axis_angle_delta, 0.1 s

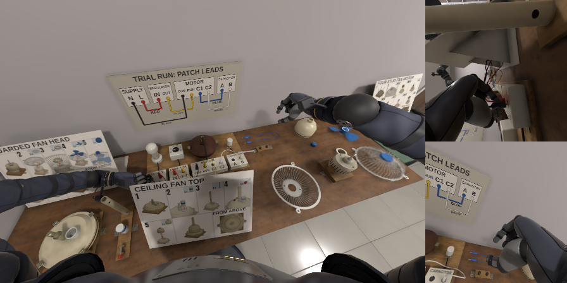R 538 -250 373, 30 26 -92, 95 -1 31, 14, tips 15 26 125, 15 68 126, 7 43 74, -10 40 66, -21 40 59. L 435 314 72, 63 -55 -55, 57 81 -16, 0, tips 12 -39 123, 16 -61 126, 7 -45 63, -10 -43 56, -21 -42 51. Base. Head 0 50. Camera 125 0 712, 65 0 -76, 0 -100 0

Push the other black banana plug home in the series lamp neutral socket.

right position: 0.2 0.0 -0.1; rotation: -0.10 0.99 0.07 0.1; gripper: 1.5; thumb: 0.0 0.0 0.0; index: 0.0 0.0 0.0; middle: 0.0 0.0 0.0; ring: 0.0 0.0 0.0; little: 0.0 0.0 -0.1
left position: 0.4 0.0 -0.3; rotation: 0.87 0.06 0.48 0.4; gripper: 0.2; thumb: -0.1 0.3 -0.1; index: -0.1 -0.2 -0.1; middle: 0.0 0.0 0.0; ring: 0.0 0.1 0.0; little: 0.0 0.0 0.1
base: 0.0 0.0 0.0
head: 0.0 -0.1
